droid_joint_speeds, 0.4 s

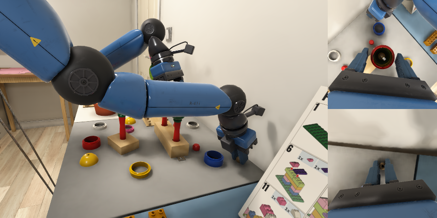R joints -3 35 50 8 -58 163, 730 -161 19, 45 13 -89, 29 -96 0, 17. L joints -24 21 100 13 -97 155, 560 -52 171, 28 -37 -89, -80 -60 0, 70. Torso joints 694. Base. Camera 347 -536 339, 31 89 -34, 95 -31 4

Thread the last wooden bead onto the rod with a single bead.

[-0.01, -0.07, 0.29, -0.02, -0.22, 0.05, 1.00, 0.00, 0.07, 0.10, 0.01, -0.16, 0.03, 0.25, 0.000, 0.000, 0.000, 0.000]
